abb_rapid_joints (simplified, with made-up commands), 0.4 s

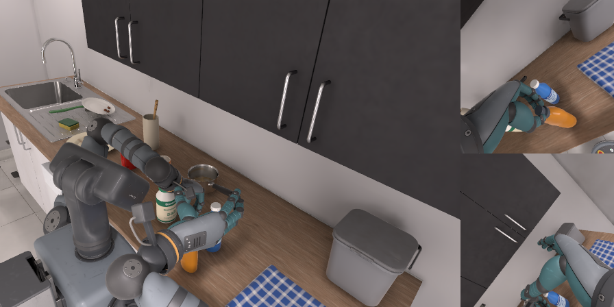R joints 152 69 -44 137 -78 105 -24, 222 -166 480, 72 69 -2, 69 -72 -1, 96, tips 15 -12 123, 21 106 124, 4 106 125, -13 106 121, -28 104 102. L joints 135 28 -92 121 97 -88 94, 352 25 227, 0 0 -100, -100 -2 0, 15, tips 15 -30 124, 24 -59 126, 6 -60 125, -10 -43 56, -22 -41 51. Torso joints 707. Camera -140 -519 872, 66 56 -51, 68 -73 9
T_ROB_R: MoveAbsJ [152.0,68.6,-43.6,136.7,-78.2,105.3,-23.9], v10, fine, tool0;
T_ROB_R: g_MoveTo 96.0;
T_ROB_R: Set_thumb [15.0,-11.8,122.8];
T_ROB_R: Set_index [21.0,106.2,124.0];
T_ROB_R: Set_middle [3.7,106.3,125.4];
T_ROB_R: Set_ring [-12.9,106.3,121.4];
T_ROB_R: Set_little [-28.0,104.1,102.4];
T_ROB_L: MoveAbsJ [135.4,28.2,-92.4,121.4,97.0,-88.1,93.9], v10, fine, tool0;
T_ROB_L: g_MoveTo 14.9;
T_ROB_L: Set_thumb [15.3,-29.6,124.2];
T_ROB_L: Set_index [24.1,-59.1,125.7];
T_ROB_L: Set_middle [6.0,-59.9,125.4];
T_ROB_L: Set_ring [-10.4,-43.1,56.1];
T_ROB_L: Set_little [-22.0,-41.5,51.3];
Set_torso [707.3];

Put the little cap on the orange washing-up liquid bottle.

T_ROB_R: Set_thumb [15.1,-12.3,123.5];
T_ROB_R: Set_index [21.1,107.0,124.0];
T_ROB_R: Set_middle [3.7,107.2,124.9];
T_ROB_R: Set_ring [-12.8,106.4,121.3];
T_ROB_R: Set_little [-27.8,105.0,101.7];
T_ROB_L: MoveAbsJ [135.3,28.2,-92.4,121.5,97.0,-88.0,93.9], v10, fine, tool0;
T_ROB_L: g_MoveTo 22.3;
T_ROB_L: Set_thumb [15.3,-25.0,124.3];
T_ROB_L: Set_index [24.2,-63.5,125.8];
T_ROB_L: Set_middle [6.0,-64.6,125.4];
T_ROB_L: Set_ring [-10.8,-42.7,55.5];
T_ROB_L: Set_little [-21.5,-41.4,51.4];
